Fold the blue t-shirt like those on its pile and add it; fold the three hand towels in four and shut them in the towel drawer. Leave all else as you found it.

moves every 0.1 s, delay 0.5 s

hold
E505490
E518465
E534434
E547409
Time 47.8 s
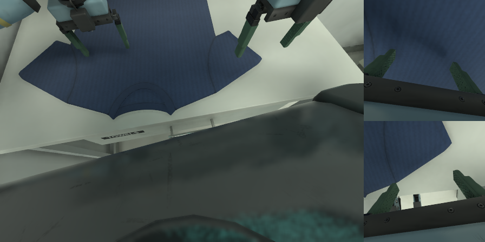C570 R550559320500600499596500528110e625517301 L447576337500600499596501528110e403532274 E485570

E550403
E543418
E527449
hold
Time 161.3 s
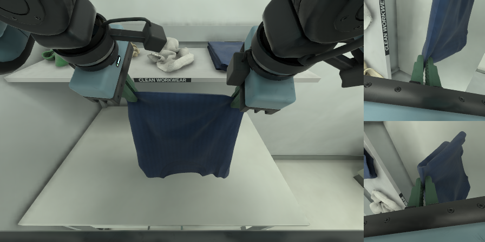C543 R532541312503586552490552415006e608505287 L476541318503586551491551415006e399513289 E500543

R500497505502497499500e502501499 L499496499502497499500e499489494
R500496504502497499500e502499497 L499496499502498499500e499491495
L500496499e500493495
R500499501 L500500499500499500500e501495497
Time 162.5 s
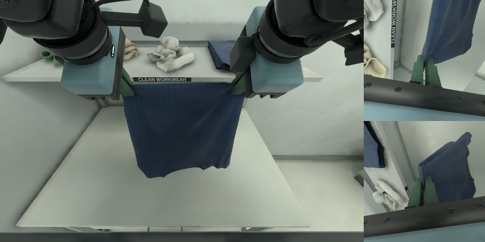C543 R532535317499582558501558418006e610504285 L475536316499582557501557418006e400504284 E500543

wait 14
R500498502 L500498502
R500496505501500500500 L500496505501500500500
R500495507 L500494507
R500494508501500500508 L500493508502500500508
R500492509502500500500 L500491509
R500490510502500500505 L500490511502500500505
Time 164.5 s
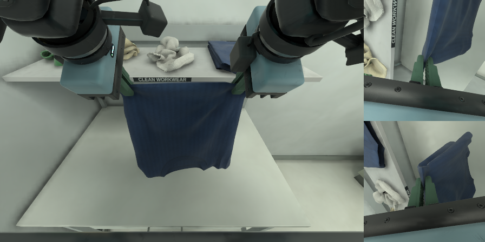C543 R532535317500582558501558418006e610505285 L475536316499582557501557418006e400504284 E500543

R500488512502500500500 L500489512502500500500
R500488513502500500505 L500488513502500500500
R500487513503500500500 L500486514503500500500
R500485513503500500490 L500484514503500499490
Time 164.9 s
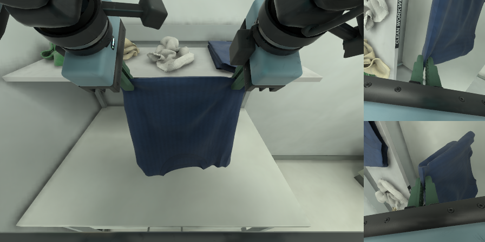C543 R532534319499581558500558419007e609504286 L475534319499581558501558419007e400504284 E500543

R500483513503499500500 L500483514503500499500
R500481513503499500500 L500482513503500500500
R500480513503500500500 L500480513503499500500
R501479512503500500500 L500478512504499500500
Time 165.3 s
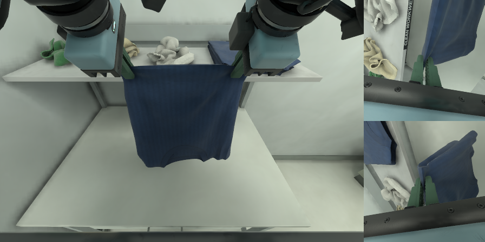C543 R532528325499579561500561421007e608503286 L475528325499580560500560420007e402503285 E500543

R501478510504500499500 L500477510504500500500
R500477507505500499500 L500476507505500500500
R499474506506500500500 L500475506506500500500
R500472506507500500500e496488493 L500473506507500500500e503489493
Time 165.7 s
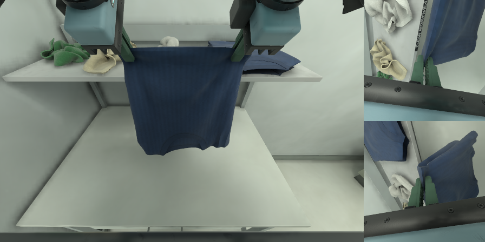C543 R532520331499577564501564423006e606502286 L475520331500577564501564423006e404502285 E500543

R500471506507500500500 L499471506507500500500
R500470505508500500500 L499470505507500500500
R500470505508500500500 L500470505508500500500
R501468504508500500500 L500469504508500500500
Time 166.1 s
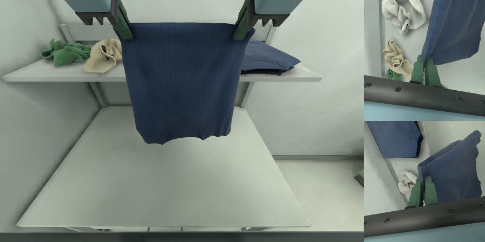C543 R532510335499573568501568427006e604498285 L475510335499573568501568427006e406498284 E500543

R501469502507500500500 L501469503508500500500
R501469501507500500500 L501469502508500500500
R501470501506500500500 L501470500506500500500
R501471501506500500500 L501471500505500500500e508488492
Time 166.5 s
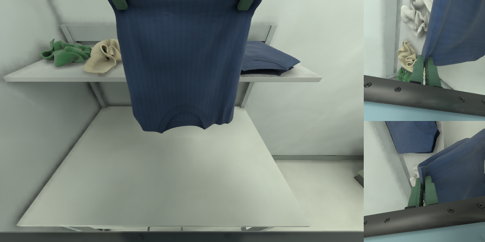C543 R532500338499566575501575434006e602495283 L475499338499567574501574433006e407495282 E500543

R502472500505500500500 L501472500505500500500e507488491
R503473499504500500500 L502473499505500500500
R504474498504500500500 L504474498504500499500
R504475499505500500500 L504475499504500499500
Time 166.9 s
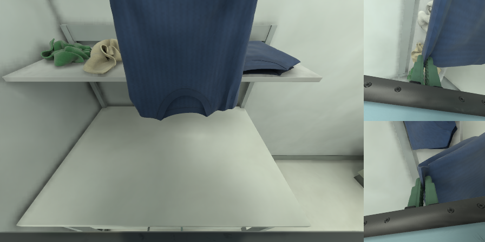C543 R532484339499557582501582443006e599490280 L475484339499557582500582443006e411490279 E500543

R504476498505500500500 L504476499504500500500
R505477498504500500500 L504477498504499500500
R505478498503500500500 L504479497504500500500
R504480497503500500500 L504480497504500500500
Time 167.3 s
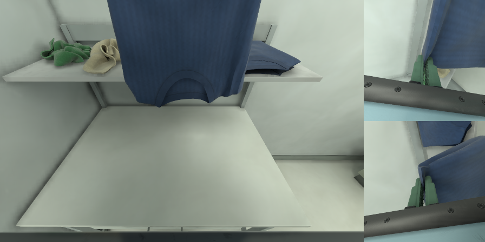C543 R533472339499552585501585448006e597486277 L476472339499552586500586448006e415485276 E500543

R504482497503500500500 L504481498503500500500
R504483498503500500500 L504482498503500500500
R504485498503500500500 L504485498503500500500
R504486497503501500500 L503487497
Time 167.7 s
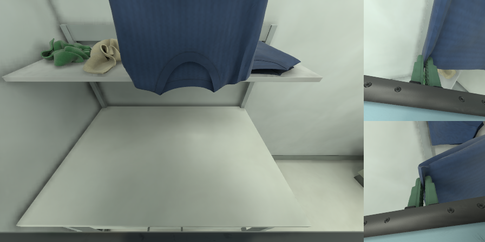C543 R535462339499547588501588453006e596484275 L478462338499548588501588452006e419482274 E500543

R503488497 L502488497502500500500
R502490498502500500500 L502490498502500500500
R502492499 L502492499502500500500
R503493499 L502494499e503496495
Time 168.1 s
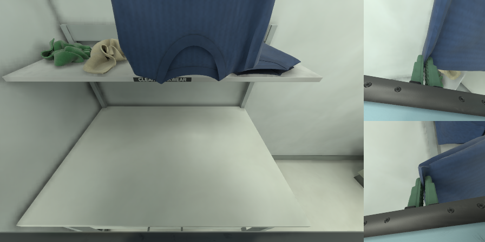C543 R536454338499544590501590456006e594481273 L480454337499544590501590456006e423479272 E500543

R502496499501500500500 L501496499
hold
hold
hold
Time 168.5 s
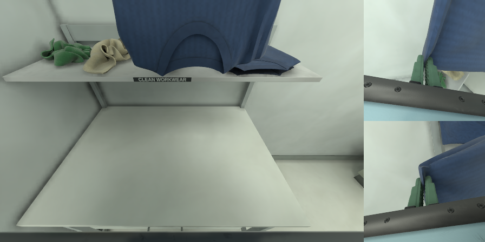C543 R538448337499541591500591459006e593480271 L481448336499541591501591459006e427477271 E500543

hold
R500500500
L500500500
hold
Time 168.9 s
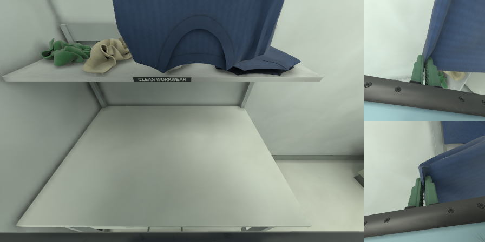C543 R538447336499540592500592460006e593479270 L481447336499540591501591460006e427476269 E500543

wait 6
B501499500
B503494500
B507487500
B511479501
B515473501
B517470501
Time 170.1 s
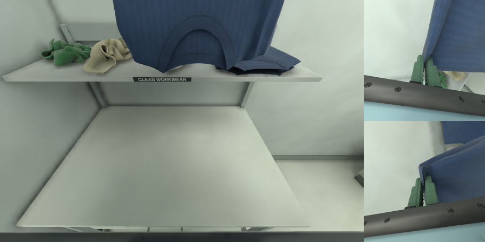C543 R538447336499540592500592460006e593479270 L481447336499541591501591459006e427476269 E500543

B518469501
B517470501
B515473501
B512478501
